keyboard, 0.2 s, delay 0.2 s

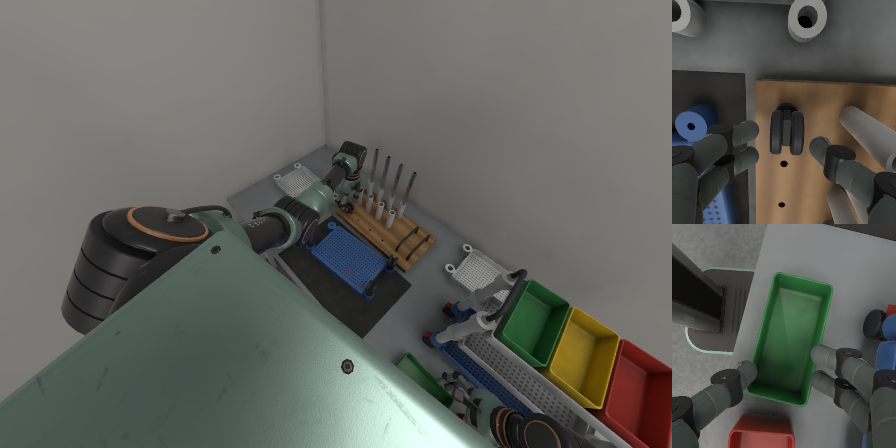R 249 663 -35, -29 93 21, 51 -3 86, 42, tips 0 -30 145, 12 29 147, -12 29 147. L 52 686 580, 0 100 -1, 74 1 67, 39, tips 0 29 145, 12 -28 146, -12 -28 146. Base. Head 37 55. Camera 768, 0 82 57, 100 0 0

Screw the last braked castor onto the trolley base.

R> x1 L> f1 s1
